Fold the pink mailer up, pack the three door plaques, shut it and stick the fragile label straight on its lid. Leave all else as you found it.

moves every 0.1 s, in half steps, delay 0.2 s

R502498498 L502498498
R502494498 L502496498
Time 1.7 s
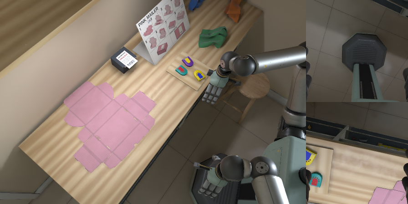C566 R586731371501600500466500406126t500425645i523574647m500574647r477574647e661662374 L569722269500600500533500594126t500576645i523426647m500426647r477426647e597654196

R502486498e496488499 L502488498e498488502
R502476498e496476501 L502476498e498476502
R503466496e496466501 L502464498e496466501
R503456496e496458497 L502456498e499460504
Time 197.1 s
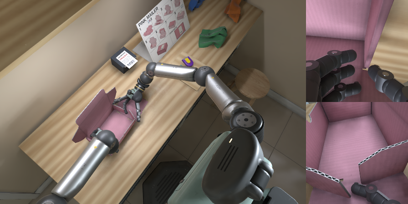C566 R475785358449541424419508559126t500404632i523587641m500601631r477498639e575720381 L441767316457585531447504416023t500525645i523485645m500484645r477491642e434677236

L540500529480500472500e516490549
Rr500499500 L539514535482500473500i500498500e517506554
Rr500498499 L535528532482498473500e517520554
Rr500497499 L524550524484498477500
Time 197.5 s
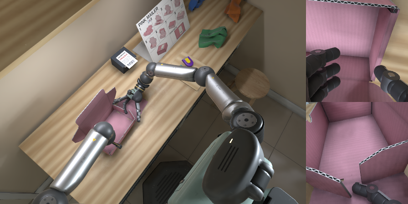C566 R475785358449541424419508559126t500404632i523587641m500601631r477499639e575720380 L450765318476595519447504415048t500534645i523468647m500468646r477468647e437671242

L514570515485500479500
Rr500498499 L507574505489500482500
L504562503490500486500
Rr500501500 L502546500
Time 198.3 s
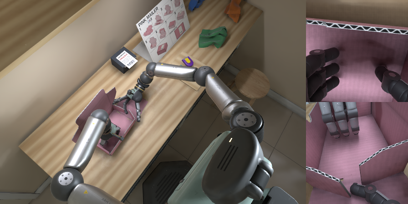C566 R475785358449541424419508559126t500404632i523587641m500601631r477496638e575720381 L456788324501600501449502414050t500535645i523467647m500467646r477468647e442685256

L501516496
Rr500500502 Lt500499500r500499500
Rr500498501
Rr500496500 Li500499500
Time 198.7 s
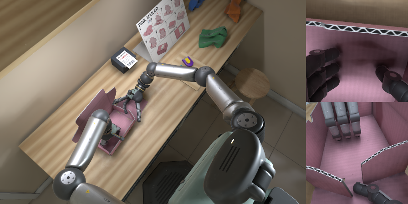C566 R475785358449541424419507559126t500404632i523587641m500601631r477500640e575720380 L456789324501600501449501414050t500536645i523467647m500468646r477468646e442686257

R505492507r500495499 Lm500499500
R515480521r500495497 Lt500498501r500498501
R522476536t500501501r500499498 L501516496m500499501
R529484544t500502501r500502499 Lt500498501
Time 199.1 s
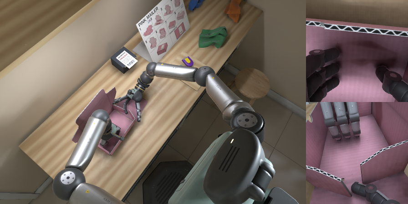C566 R475785358449541424419508559126t500404632i523587641m500601631r477496640e575719381 L456789324501600501449501414050t500536644i523467646m500467646r477468646e442686257

R530490548t500503502r500503501
R530494550t500504502
R522496534t500503502
R510496514t500502502r500501500
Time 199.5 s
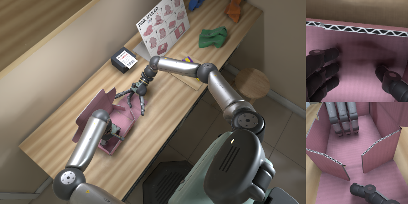C566 R481781368449541424419507559126t500406633i523587641m500601631r477496638e577715383 L456789324500600501449501414050t500535645i523467646m500467646r477468646e442686257

Lt500497501
Rt500501501 Lr500497501
hold
Rt500502501i500499501m500498501r500505503
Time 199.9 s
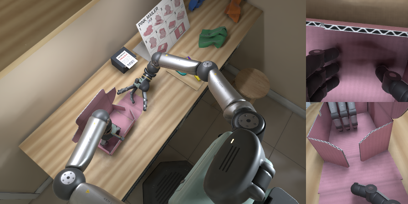C566 R484781373449540424419508559126t500408635i523587641m500601631r477497639e576713384 L456789324500600501449501414050t500535645i523467646m500467647r477468647e442686257

Rt500505503i500496502m500491506r500523510
Rt500510507i500492504m500483512r500544514
Rt500513508i500490504m500478513r500557507
Rt500512507i500492503m500481510r500546500
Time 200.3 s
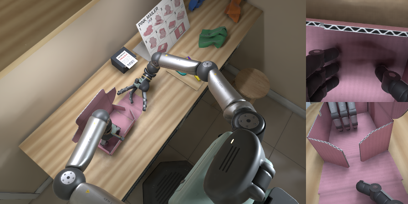C566 R484781373449541424419508559126t500411637i523584643m500595635r477511646e576713384 L456788324500600501449501414050t500535645i523467646m500467647r477467647e442686257

Rt500508504r500536494
Ri500498500r500520495 Lt500497500
hold
hold
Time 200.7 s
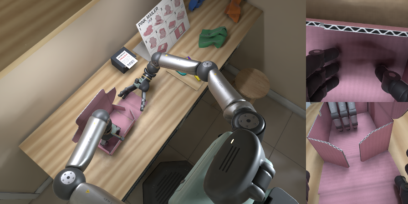C566 R484781373449541424419508559126t500423645i523575647m500575646r477568649e576713384 L456788324500600501449501414050t500535645i523467646m500467647r477467647e442686257

R502496500507494505500t500504500i500497500m500496500r500497499
R506490503516484515500t500507500i500493500m500493500r500493499 Lm500499500r500497500
R509484506521478520500t500510500i500490500m500491500r500491500
R509484506523476520500t500510500i500490500m500490500r500491500
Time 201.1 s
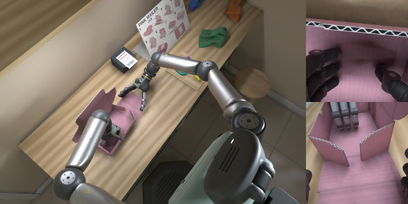C566 R484780373450542424417503556126t500427645i523571647m500571647r477571647e576712384 L456788324500600501449501414050t500535645i523467646m500467647r477467647e442686257

R509484506523478518500t500509500i500490500m500490500r500490500
R507484505523478520500t500507500i500490500m500489500r500489500
R509486506523476520500t500506500i500489500m500489500r500489500 Li500501500
R509486506521476520500t500506499i500489500m500489500r500489500
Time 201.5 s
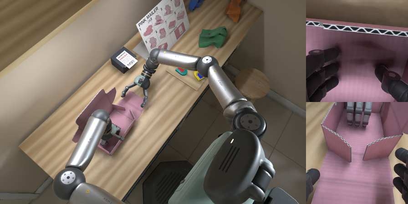C566 R487777375456547424410481540103t500438646i523558647m500558647r477558647e575706386 L456789324500600501449501414050t500535645i523467646m500467646r477467646e442686258

R508486503521478520500t500507499i500489500m500489500r500489500 Lr500498501
R508486501523478518500t500508499i500489500m500489500r500489500 Lm500500501
R510488500523476518500t500509500i500488500m500489500r500489500
R511490498523478520500t500510500i500488500m500488500r500488500
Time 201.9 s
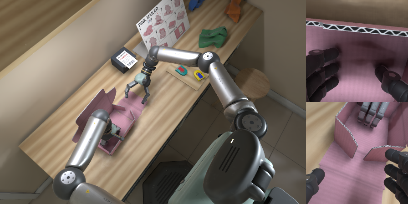C566 R489775376461553425410462520082t500445645i523545647m500545647r477545647e574699387 L456789324500600501449501414050t500535645i523467646m500467646r477467646e443686258

R509494495523478520500t500510500i500488500m500488500r500488500
R507494495521478520500t500510500i500489500m500488500r500488500e505474507
R505496493521476520500t500509500i500489500m500488500r500488500
R506496491523476520500t500510500i500494500m500494500r500494500
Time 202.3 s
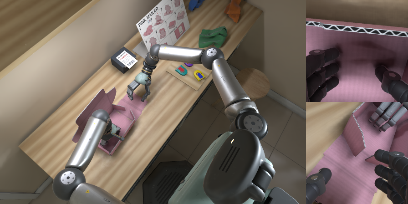C566 R491773376465560428415447497058t500456645i523531647m500531647r477531647e577694389 L456788324500600501449501414050t500535645i523467646m500467647r477467647e442686257

R506498489523478518500t500511500i500494500m500495500r500495500
R506500487523478520500t500512500
R506502487523478520500t500512500
R507502485523478520500t500505499i500497499m500497499r500497499
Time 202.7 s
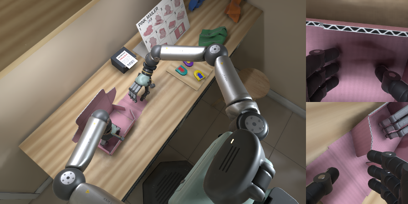C566 R493773374468567433427438473038t500467645i523522647m500522647r477522647e579689390 L456788324500600501449501414050t500535645i523467646m500467647r477467647e442686257

R507502485523478520500t500512496i500493498m500492498r500492498
R507502485523476520500t500503500i500501500m500500499r500500499
R507502485523476518500t500503500i500500499m500499500r500499500
R507502485523478518500t500499502i500504501m500504501r500504501
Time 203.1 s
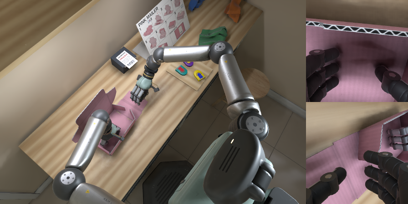C566 R494774371467573440444434451021t500478644i523517646m500517646r477517646e584686390 L456788324500600501449501414050t500535645i523467646m500467647r477467647e442686257

R506502487516484515500
Ri500502501
hold
R498500500500500500500
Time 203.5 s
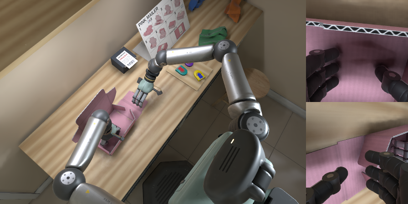C566 R496774368466576445460436435025t500478645i523520647m500520646r477520646e587683391 L456788324500600501449501414050t500535645i523467646m500467647r477467647e442686257

Lt500497500
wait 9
R498498500 Lm500501500
hold
R500500500
R500500500
hold
